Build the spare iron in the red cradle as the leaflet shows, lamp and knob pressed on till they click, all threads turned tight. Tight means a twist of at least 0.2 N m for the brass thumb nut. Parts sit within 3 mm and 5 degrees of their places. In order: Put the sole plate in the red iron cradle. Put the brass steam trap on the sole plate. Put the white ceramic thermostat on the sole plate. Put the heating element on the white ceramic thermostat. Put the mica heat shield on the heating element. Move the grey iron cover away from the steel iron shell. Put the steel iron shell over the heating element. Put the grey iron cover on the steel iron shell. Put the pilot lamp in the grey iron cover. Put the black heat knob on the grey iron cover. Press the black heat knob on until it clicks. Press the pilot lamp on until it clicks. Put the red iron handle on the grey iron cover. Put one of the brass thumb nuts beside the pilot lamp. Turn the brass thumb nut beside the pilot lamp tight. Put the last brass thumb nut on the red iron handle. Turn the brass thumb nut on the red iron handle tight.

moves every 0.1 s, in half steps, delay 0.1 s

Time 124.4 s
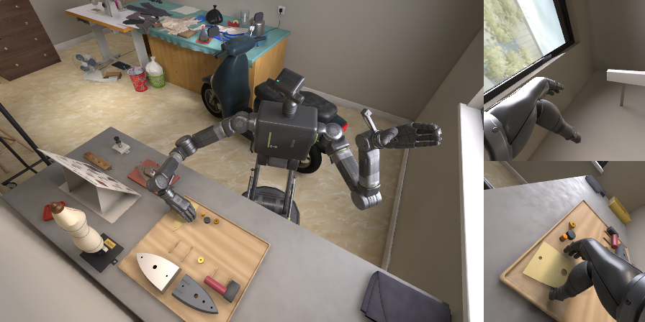C548 R436768403499600500592501461090t515494624i521599626m504599625r487600622l473598605e432729482 L617607372452456424421559516096t515512623i521394624m504394625r487393622l472396602e643718396

hold
R501500502
R501502502
R501504502
Rm500500501
R502504501
hold
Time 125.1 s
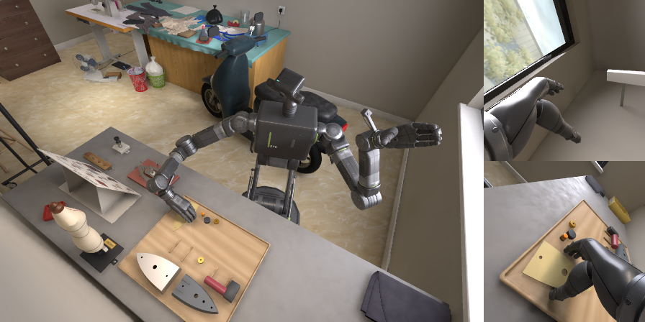C548 R436768403500600499592500461090t515494624i521599626m504599625r487600622l473598605e432729482 L617607372452456424421559516096t515512623i521394624m504394625r487393622l472396602e643718396

hold
Rt500506500i500496499m500495500r500496500l500495502
hold
Rt500506500m500495500r500496500l500495502
R501502502502500501500t500506500i500494500m500494500r500496500l499495501
Rt500507500i500493500r500496500l499495501
R499504502i500493500m500494500r500496500l499497500
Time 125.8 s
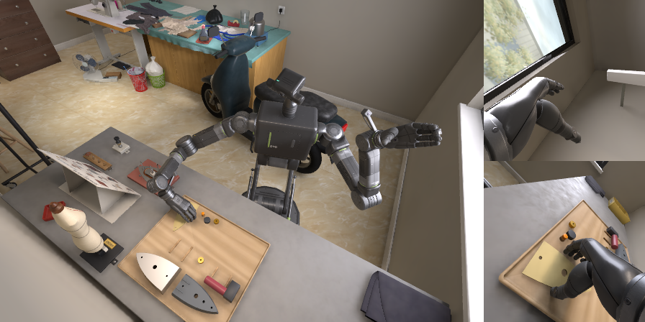C548 R437769403500600500592500461080t515500624i521594625m504597625r487595622l473589609e432729482 L617607372452456424421559516096t515512623i521394624m504394625r487393622l472396602e643718396

Rt500506500i500494500m500494500r500496500
Rt500501501i500499501m500494501r500496500l499503498
Rm500494501r500496500
R501502502m500494501r500495500l499505498
Rt501500500i500501500r500495500l499508498
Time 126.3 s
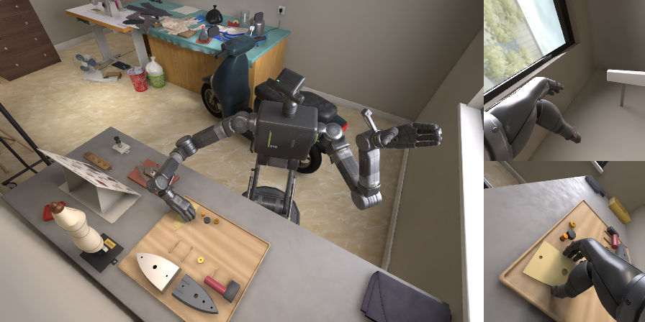C548 R437768403500600500592500461074t515502624i521590626m504592625r487589622l473583611e432729482 L617607372452456424421559516096t515512623i521394624m504394625r487393622l472396602e643718396

Rt500499500r500495500
Rm500495500r500495500
Ri500501500r500495500
R499504502r500495500
Rt500499500m500495500r500495500
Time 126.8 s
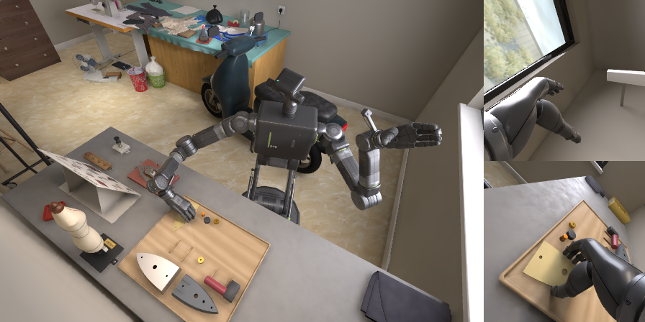C548 R437768403500600500592500461074t515501625i521591626m504588625r487581622l472590609e432729482 L617607372452456424421559516096t515512623i521394624m504394625r487393622l472396602e643718396

Rr500495500
Ri500501500r500500499
Rt500499500m500495501r500501500
hold
hold
Ri500501500m500495500
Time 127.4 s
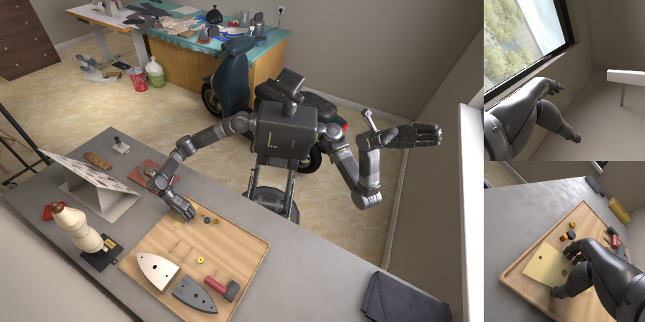C548 R437768403500600500592499461075t515499625i521593626m504586625r487579622l472591609e432729482 L617607372452456424421559516096t515512623i521394624m504394625r487393622l472396602e643718396

Rm500495500
Rm500495500
Ri500501500m500495500
hold
Rm500495500
Rt500504500i500499500m500499500r500505500
Rt500508501i500497500m500498500
hold
Ri500497500m500496500r500500499
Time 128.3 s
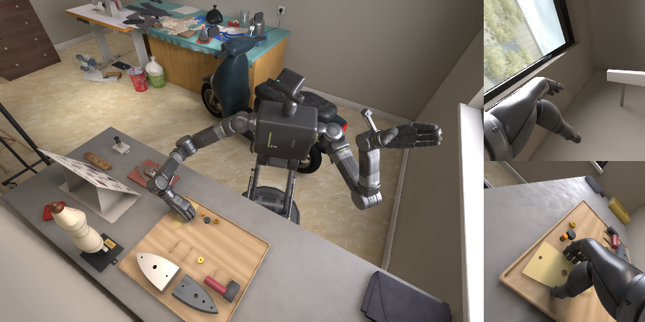C548 R436768403500600500592500461073t515501625i521592626m504585625r487583622l472591609e432729482 L617607372452456424421559516096t515512623i521394624m504394625r487393622l472396602e643718396

hold
hold
hold
hold
R501502502
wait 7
R500496500
R501492502
R502486501t500504500
R502482501t500504500i500499500
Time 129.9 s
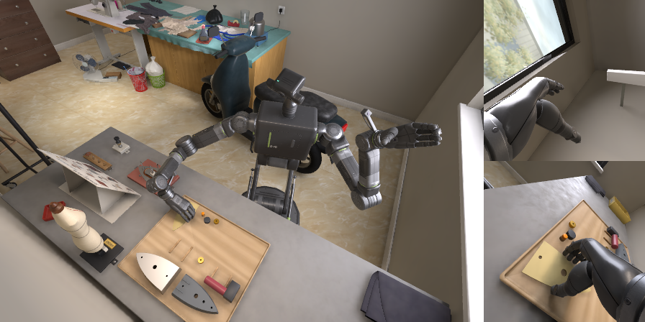C548 R436768403500600500592500461068t515504625i521590626m504583625r487582621l472591609e432729482 L617607372452456424421559516096t515512623i521394624m504394625r487393622l472396602e643718396

R502476499t500505500i500498500m500498500r500499500
R500476500t500506500i500496500m500497500
R502482501t500497499i500499500m500498500r500498501l501498500
Rt500500499i500496500m500495500r500495501l501495500
R502496501t500501499i500496500m500495500l500495500
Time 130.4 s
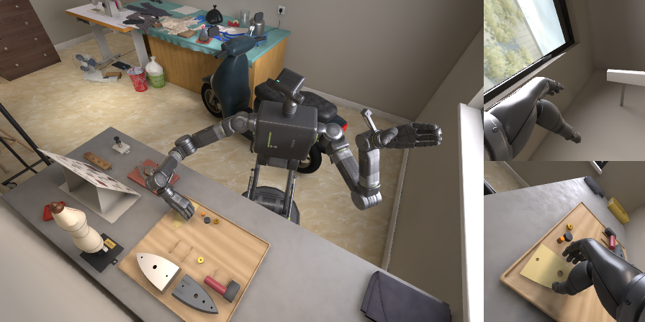C548 R436764403500600500592500461058t515510625i521587626m504579625r487582621l472590609e431727482 L617607372452456424421559516096t515512623i521394624m504394625r487393622l472396602e643717396

Rr500495500l500495500
Rt500505500i500496500m500495500r500494500l500495500
Rt500505500i500496500m500496500r500494500l500494500
Rt500505500i500495500m500496500r500494500l500495500
Rt500505500i500495500m500496500r500494500l500495500
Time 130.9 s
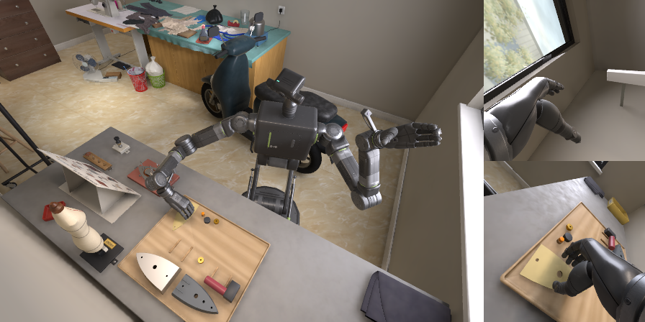C548 R436764403500600501592500461049t515513624i521582626m504572625r487573622l473581609e431727482 L617607372452456424421559516096t515512623i521394624m504394625r487393622l472396602e643718396

Rt500505500i500495500m500496500r500494500l500495500
Rt500505500i500495500m500496500r500494500l500495500
Rt500505500i500494500m500496500r500494500l500495500
Rt500504500i500494500m500496500r500494500l500495500
Rt500505500i500494500m500496500r500494500l500495500
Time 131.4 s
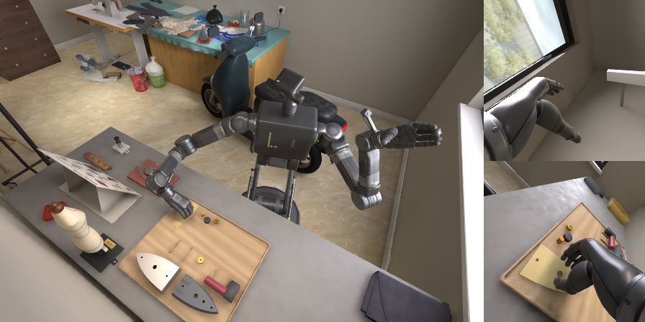C548 R436764403500600501592500461035t515520624i521574626m504566625r487564622l472573609e431727482 L617607372452456424421559516096t515512623i521394624m504394625r487393622l472396602e643718396

Rt500505500i500494500m500496500r500494500l500495500
Rt500505500i500494500m500496500r500494500l500495500
Rt500505500i500494500m500495500r500494500l500495500
Rt500505500i500494500m500495500r500494499l500495500
Rt499505500i500494500m500495500l500495500
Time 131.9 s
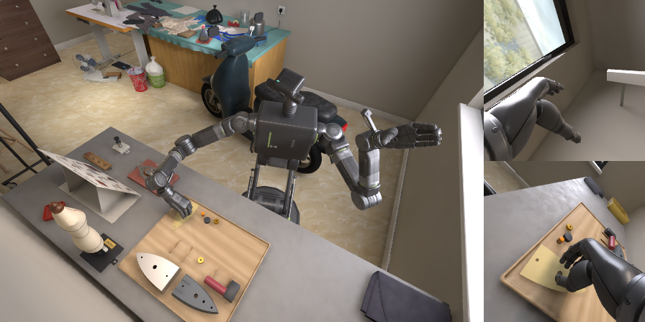C548 R436764403500600501592500461021t516526624i521565626m504560625r487555622l472566609e431727482 L617607372452456424421559516096t515512623i521394624m504394625r487393622l472396602e643718396

Rt499505500i500494500m500495500l500495500
Rt500505500i500494500m500495500r500499500l500495500
Rt500505500i500493500m500495500l500495500
Rt500505500i500493500l500495500
Rt500505500l500495500
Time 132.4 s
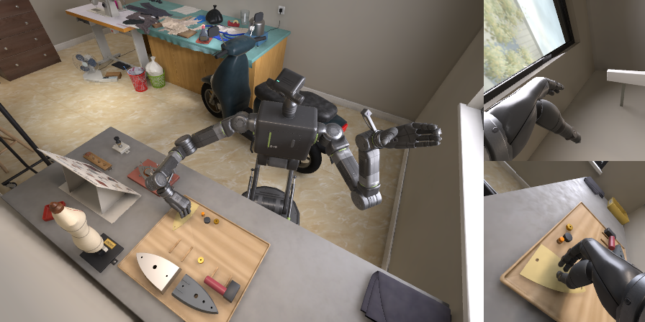C548 R436764403500600501592500461005t515534624i521556626m504552625r487551621l472558609e431727482 L617607372452456424421559516096t515512623i521394624m504394625r487393622l472396602e643718396

Rt500502500i501500500m500499499
Rt499489503i500516503m501493491r501496497l501497499
Rt499471503i498535503m502487473r503485481l506490492
Rt501462501i496547500m502491458r503484460l510482473
Rt501465497i496538496m501500460r502494452l507486458
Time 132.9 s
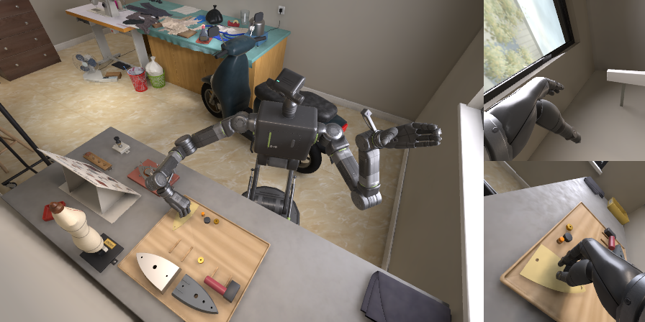C548 R436764403500600501592500461012t514527627i521565629m505543615r489545616l474550607e431727482 L617607372452456424421559516096t515512623i521394624m504394625r487393622l472396602e643718396

Rt501474495i496523495r500503468l502495463
Ri497512496r500505486l499502478
Rm500502498r500501497
Rr500500498l500500498
Rl500500498
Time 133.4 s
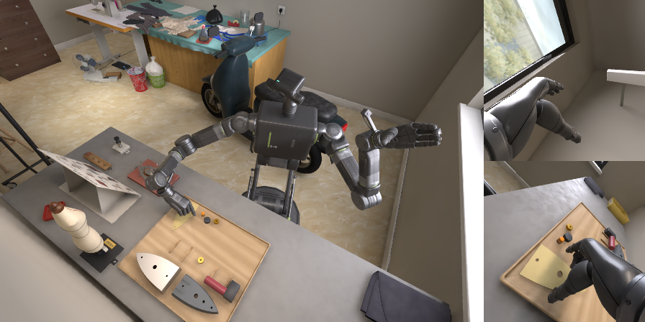C548 R436764403500600501592500461069t515489623i515603625m506543575r491539569l479538563e431727482 L617607372452456424421559516096t515512623i521394624m504394625r487393622l472396602e643718396

hold
R498498501500498500500t500509502i500495501r499501498l500502498
R491500498500494500500t500515502i500490501
R483502499500488500500t500516499i500489500l500501499
R479504498498486501500t500512495i500493499
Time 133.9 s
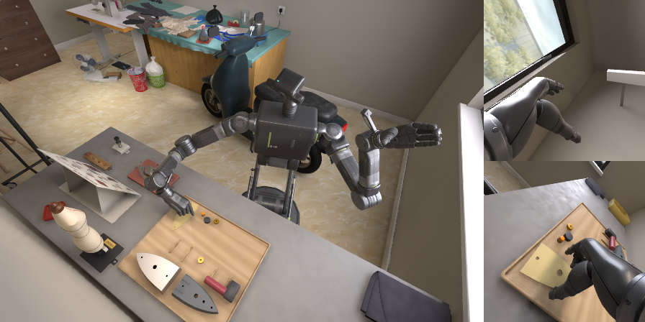C548 R435764403500600501593500464056t515498625i515595627m506544575r490540567l479539560e431727481 L617607372452456424421559516096t515512623i521394624m504394625r487393622l472396602e643718396

R479504498498486501500t500509490i500493492
R480504497500486500500t500511484i500489484
R482502497500488500500t501510486i501489483
R491500498t501512491i501491489
Rt501510497i502490496
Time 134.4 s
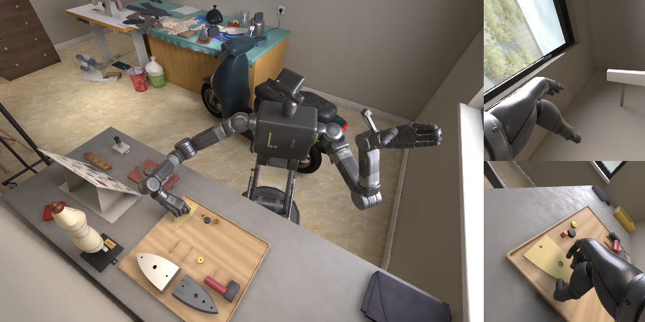C548 R430765402500600500597500474030t516516608i516578610m506544575r490540566l479539560e432727475 L617607372452456424421559516096t515512623i521394624m504394625r487393622l472396602e643718396

Rt499501499i500498498m500500499r500501499
Rt499498500i500499500m500499500r500501500
Rt500500499i500497500m500499500
Rt501502500
Rt501503500
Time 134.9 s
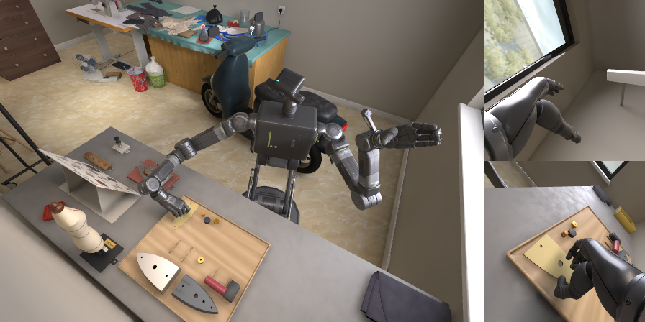C548 R430765402500600500597500475021t516521606i517572608m506543574r490540566l479539560e432727475 L617607372452456424421559516096t515512623i521394624m504394625r487393622l472396602e643718396

Rm500501500
Rt500505499i501496498m500501498r500500498l500500498
Rt500501500i500499500m500501500r501500500l501500500
Rt500502499i500497499m500500499r500500499l500500499
Rt500499501i499502501m500500501r500500501l500500501
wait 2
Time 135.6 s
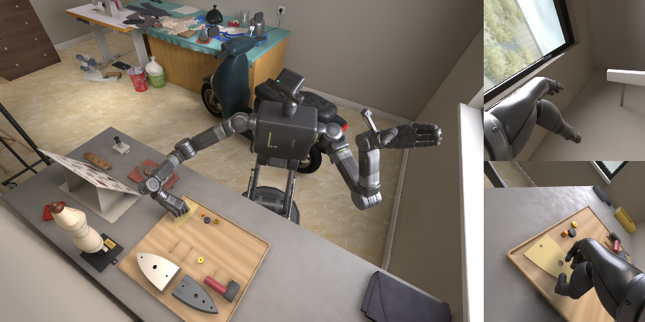C548 R430765402500600500597500475016t517525606i517568607m506544574r490540566l479539559e432727475 L617607372452456424421559516096t515512623i521394624m504394625r487393622l472396602e643718396

Ri500501500
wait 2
R501506502
R500516500
R500522500
R502520499
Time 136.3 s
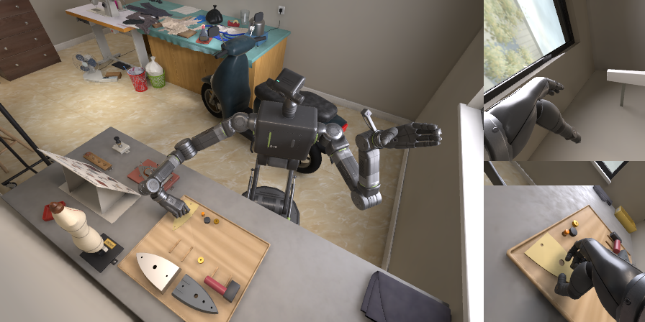C548 R430768402500600500597500475017t517524607i517569607m506544574r490540566l478539560e432727475 L617607372452456424421559516096t515512623i521394624m504394625r487393622l472396602e643718396

R501516502
R502514501
R502510499
R502510499
hold
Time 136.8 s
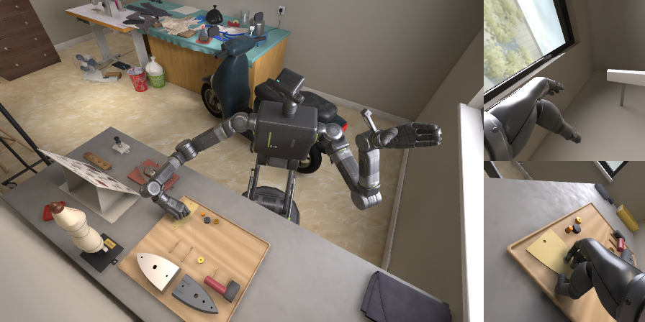C548 R430772402500600500597500475017t517524607i517569607m506544574r490540566l478539560e433729475 L617607372452456424421559516096t515512623i521394624m504394625r487393622l472396602e643718396

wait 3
R502500501
R502502501
hold
R501502502i499501501
hold
hold
Ri499501502
hold
hold
R502504501500500500500
R502504501499500496500
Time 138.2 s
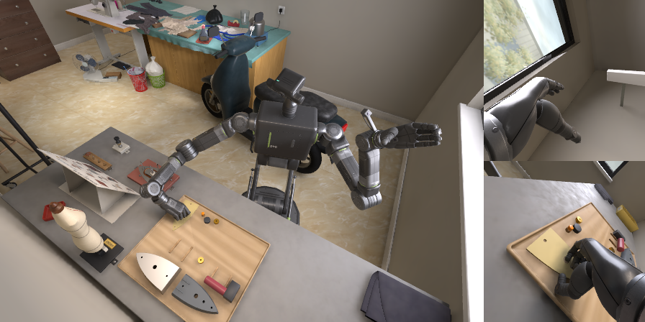C548 R430773402501600500597499475017t517524607i517569608m506544574r490540566l478539560e434729474 L617607372452456424421559516096t515512623i521394624m504394625r487393622l472396602e643718396

R501504502498500494500
R501502502498500492500
hold
hold
Ri500501500
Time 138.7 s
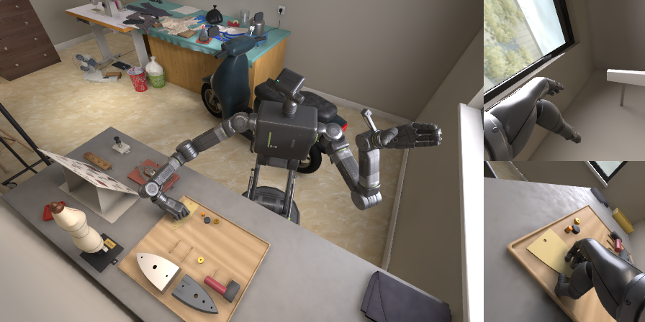C548 R430773402505600498596494474017t517524607i517569608m506544574r490540566l478539560e434730474 L617607372452456424421559516096t515512623i521394624m504394625r487393622l472396602e643718396

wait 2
Rt501505500i501495500
hold
Ri501494500
Rt500498500i500494499
Rt500499499i500497498
R502502501t500502499i500496498m500500497r500500497l501500497
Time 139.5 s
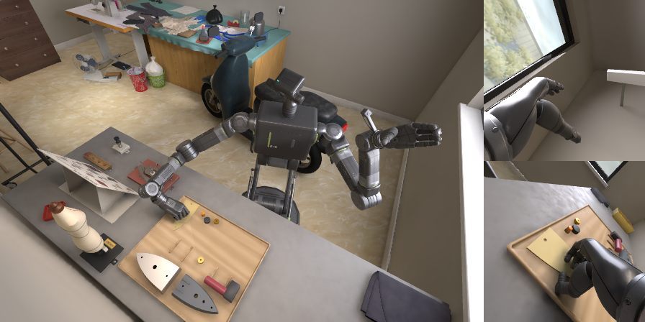C548 R430773402505600498597495474013t517526606i517565608m506544574r490540566l478539560e434730474 L617607372452456424421559516096t515512623i521394624m504394625r487393622l472396602e643718396

Rt500504499
Rm500500497r500500497
Ri501496499m500500497r500500497l501500497
Rm500500497r500500497
Rm500500497
Rm500500497r500500497l500501498
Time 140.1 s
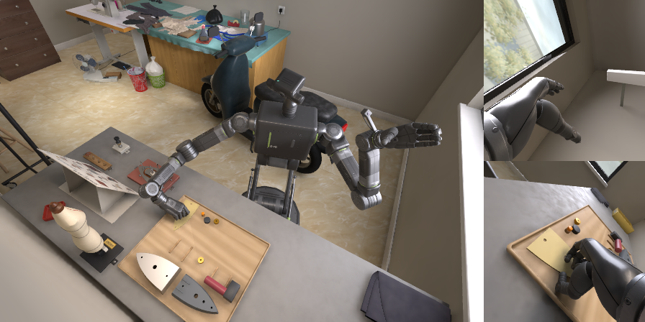C548 R430773402505600498597495474012t517528606i518565608m506544569r490540561l479539555e434730474 L617607372452456424421559516096t515512623i521394624m504394625r487393622l472396602e643718396

hold
Rm500500497r500501498
hold
Rm500501498l500501499
hold
R501498502r499501499
R501496502
R500492500
R502488499
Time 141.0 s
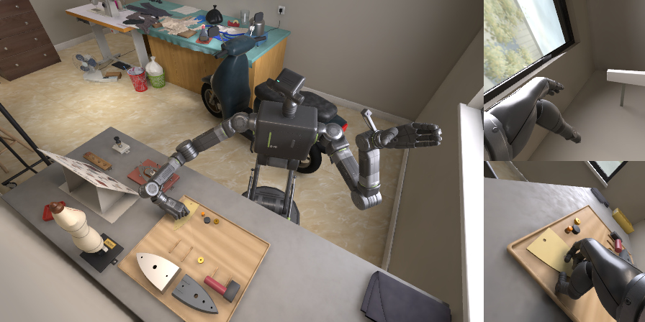C548 R430773402505600498597495474012t517528606i518565608m506545564r490541558l479541552e434730474 L617607372452456424421559516096t515512623i521394624m504394625r487393622l472396602e643718396

R502484501
R502480501
R501480502
R502480501
R502480501r500501500
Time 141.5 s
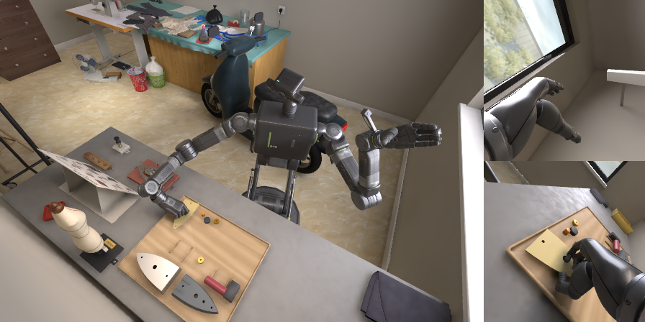C548 R430770402505600498597495474012t517528606i518565608m506545564r490541558l478541552e433729474 L617607372452456424421559516096t515512623i521394624m504394625r487393622l472396602e643717396

R502480501
R501480502
R501486502
hold
hold
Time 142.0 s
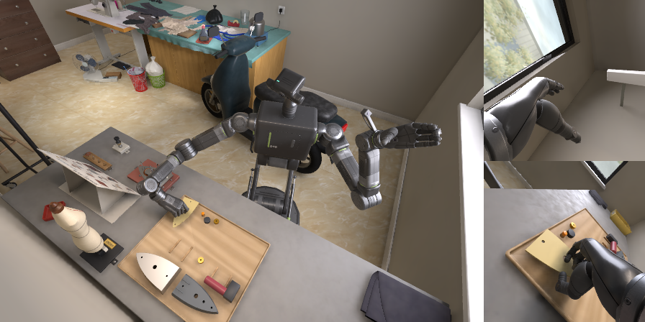C548 R430766402505600498597495474012t517528606i518565609m506545564r490542558l478541552e433728474 L617607372452456424421559516096t515512623i521394624m504394625r487393622l472396602e643718396

hold
R502498487499512498500
R500498471499522498500
R499498461499532498500
R501498458499534498500
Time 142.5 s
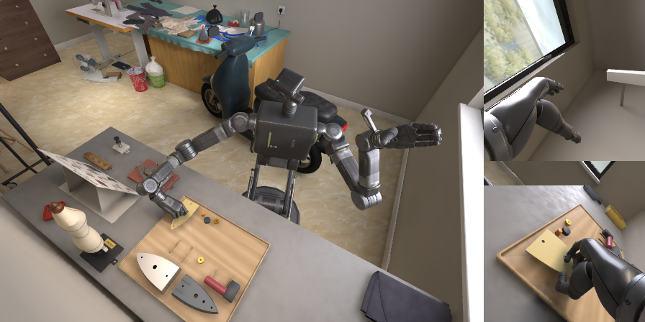C548 R429766398506600498594494465012t517528606i518565609m506545564r490542558l478541552e433728473 L617607372452456424421559516096t515512623i521394624m504394625r487393622l472396602e643718396

R501498458499534498500
R501498460498534499500
R502498462498536499500t501501499i500497498m500500501
R503498466498536499500t501500499m500499502r500500501l500499501
R503496468498534499500m500499503l500499502
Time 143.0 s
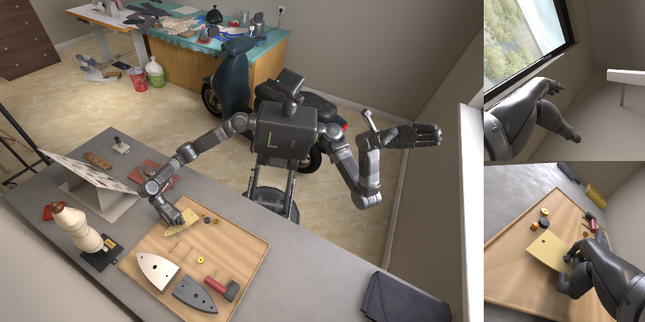C548 R429767388507600495579492439012t517528606i518565608m506545565r490542558l478541552e435730472 L617607372452456424421559516096t515512623i521394624m504394625r487393622l472396602e643718396

R504498470498534499500r500499502
R506498471499534498500
R509500474499534498500
R510498476498534499500
R510500478498536499500
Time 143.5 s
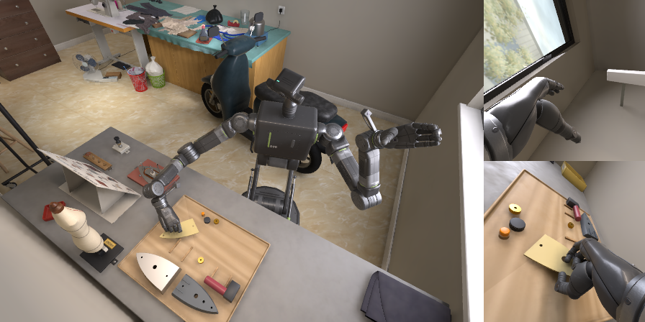C548 R430767380506600493558490419012t518527606i517565608m506544567r490541560l478540554e436733473 L617607372452456424421559516096t515512623i521394624m504394625r487393622l472396602e643718396

R511498480498536499500
R512500482498534499500t499501500i500498500m500500501
R512500482498534499500t499502501i500499501m500500507r500499506l501499505
R509498489499522498500t499504501i500496501
R505498496t500504501i500496501
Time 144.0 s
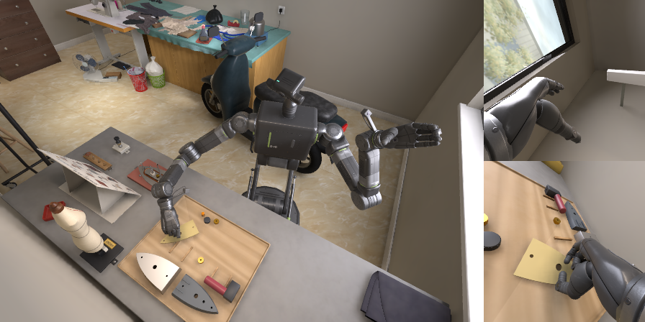C548 R433767375505599489532488406008t517529606i518562607m506543571r490540563l479539557e437735476 L617607372452456424421559516096t515512623i521394624m504394625r487393622l472396602e643718396

Rt500505500i500495500
Ri500495500
Rt500503500i501495500
Rt500503500i501495500
Rt500503500i501495500
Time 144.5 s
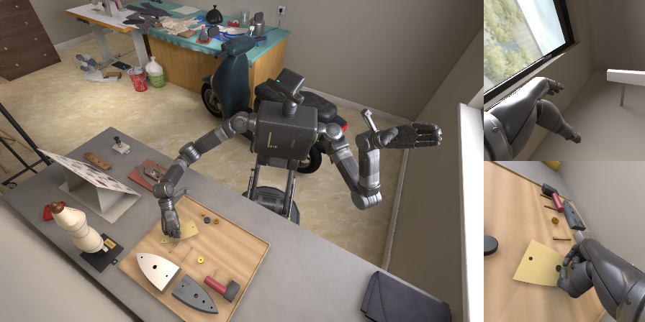C548 R433767375505599490531488405000t517535607i519555608m506544574r490540566l479539559e437736476 L617607372452456424421559516096t515512623i521394624m504394625r487393622l472396602e643718396

Rt500503500
Rt500503500
Rt500504500
Rt500505499
Rt500503499i500499499
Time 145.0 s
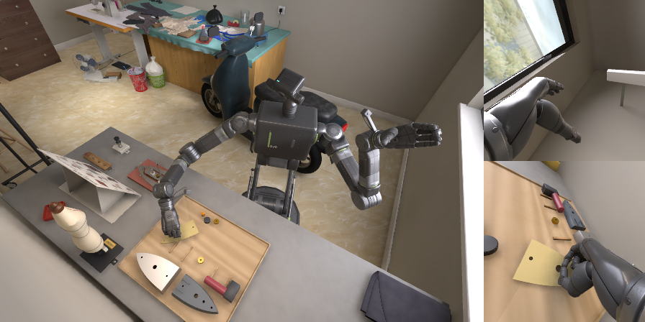C548 R433767375506599490531488406000t517539607i519551609m506544574r490540566l479539559e437736476 L617607372452456424421559516096t515512623i521394624m504394625r487393622l472396602e643718396

R502494499t500502498i500497498m500500499r500500499l500500499
R507478494m500500497r500500497l500500498
R513462486500498500500l500500497
R518458476498494499500t501502499m500500497r500500497
R520468474498494499500m500500497r500501498l500501498
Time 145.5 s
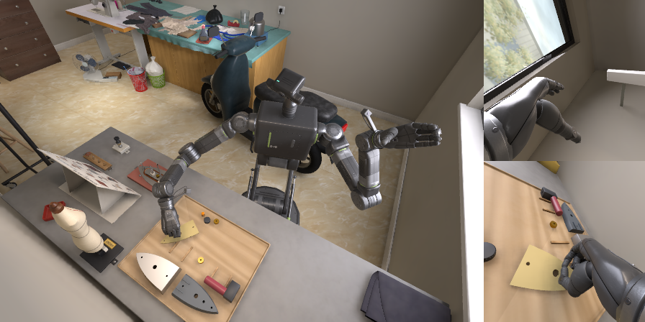C548 R434763373506599490531488406000t517539606i519551608m506544571r490540563l479539557e437735474 L617607372452456424421559516096t515512623i521394624m504394625r487393622l472396602e643718396

R515482481r500501498
R508490491500498500500m500500498
hold
hold
Rt500502499
R501498502t500501500i500500501
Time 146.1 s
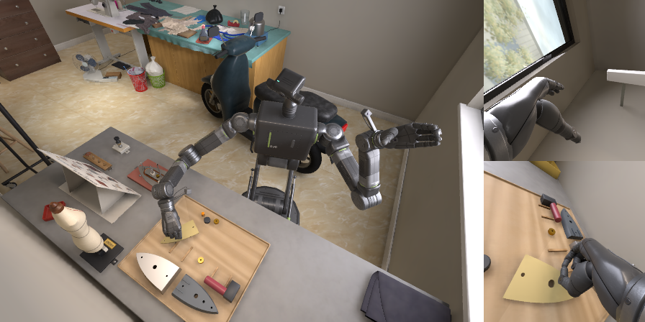C548 R437760370507599489534487407000t517539606i519551608m506544568r490541561l478540555e437734470 L617607372452456424421559516096t515512623i521394624m504394625r487393622l472396602e643718396

Rt501495506i498511511m500496508r500500502l501499500
Rt500475517i498531518m498510537r500498525l503495512
Rt497460518i501545516m497539554r497523555l501504539
Rt496456510i503540506m497557547r497554558l496536552
Rt499470501i504524499m499554522r496561536l490564536
Rt500485498i502512497r500544509l493560510
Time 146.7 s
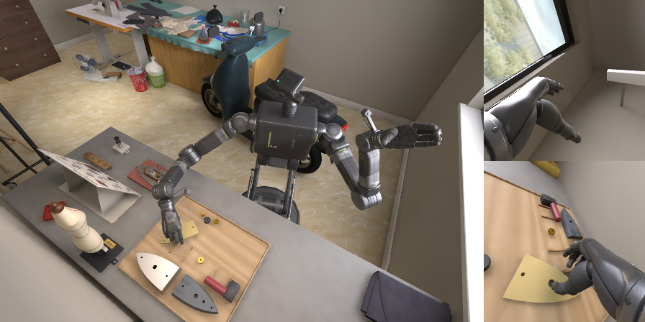C548 R436760370507599489534487407066t515503626i519594627m503574622r488558614l479542593e437734470 L617607372452456424421559516096t515512623i521394624m504394625r487393622l472396602e643718396

Rm501514499l497530496
Rr501511498l500511496
hold
Rt500506501i500494501m500494500r500496499l500482505
Rt500512501i500488501m500488500r500489500l500493503
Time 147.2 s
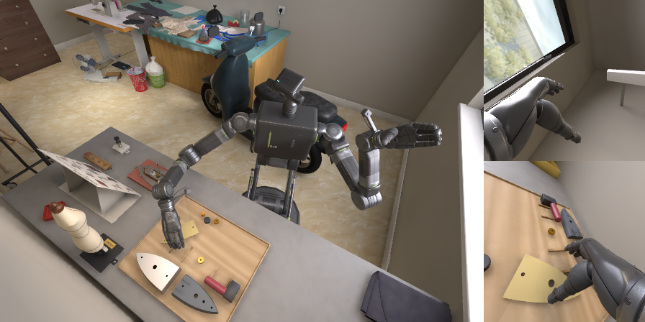C548 R436760370507599489534487407096t515488623i521606624m504606625r488605622l472602604e437734470 L617607372452456424421559516096t515512623i521394624m504394625r487393622l472396602e643718396

Rt500515501i500488501m500488500r500488500l500494503
Rt500513500i500488500m500488500r500488500l500499501
Rt500512500i500488500m500488500r500488500l500490501
Rt500513500i500489500m500488500r500488500l500485501
Rt500513500i500489500m500488500r500488500l500488500
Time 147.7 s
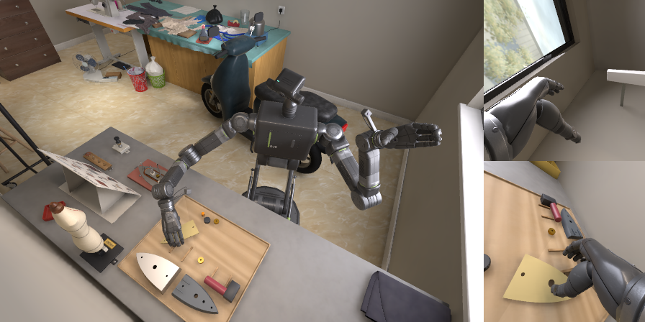C548 R436760370507599489534487407067t515506624i521588626m504589625r488588622l472588609e437734470 L617607372452456424421559516096t515512623i521394624m504394625r487393622l472396602e643718396

Rt500511500i500488500m500488500r500488500l500495500
Rt500505500i500493500m500492500r500494500
Rt500502500i500498500m500499500r500495500l500498500
Rt500499500i500498500m500498500
Rt500503500i500496500m500497500r500497500l500497500
Ri500497500m500498500l500498500
